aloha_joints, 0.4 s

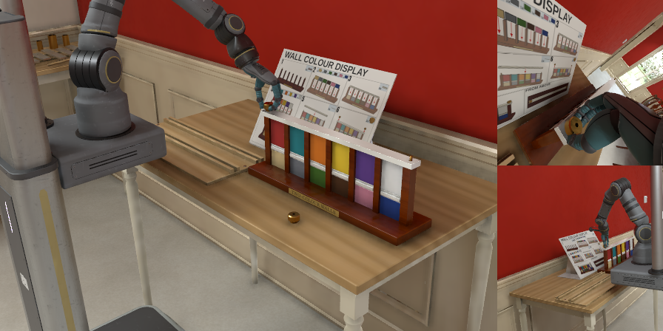R joints -28 21 -52 120 -29 29 80, 416 -216 969, -1 1 -100, 23 -97 -1, 19, tips 10 24 104, 20 57 105, 5 54 104. Torso joints 579. Base. Camera -530 -1346 1461, 56 72 -41, 78 -63 -5
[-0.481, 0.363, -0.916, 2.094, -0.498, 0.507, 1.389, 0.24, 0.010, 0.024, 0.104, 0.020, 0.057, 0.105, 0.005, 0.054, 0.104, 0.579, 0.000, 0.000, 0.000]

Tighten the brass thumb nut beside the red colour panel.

[-0.349, 0.743, -0.876, 1.624, -0.076, 1.197, 1.894, 0.06, 0.018, 0.036, 0.101, 0.019, 0.052, 0.104, 0.005, 0.052, 0.103, 0.579, 0.000, 0.000, 0.000]
